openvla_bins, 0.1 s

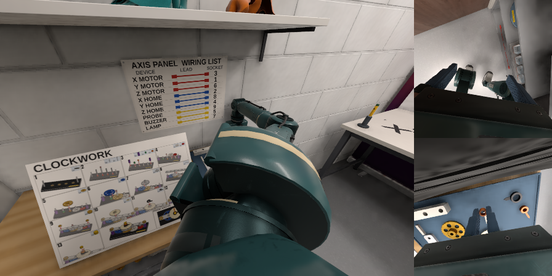R 156 10 826, 0 82 57, 93 -21 31, 15. L -284 598 271, -8 77 63, 18 -61 77, 110. Base. Head -72 34. Camera 1311, 0 -82 -57

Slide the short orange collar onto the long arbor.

112 128 120 128 128 128 0 128 128 128 128 128 128 255 128 128 128 128 128
